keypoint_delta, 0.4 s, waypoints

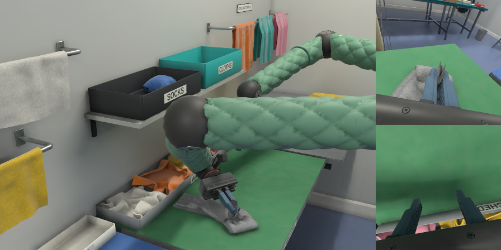R 200 581 1366, -8 100 5, -48 0 -88, 60. L 130 631 997, 44 34 -83, -88 0 -47, 6. Base. Camera 684, 0 34 94, 100 1 0

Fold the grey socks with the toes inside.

R500500500500500500500501500 L500501501438500467561499533 B500500500
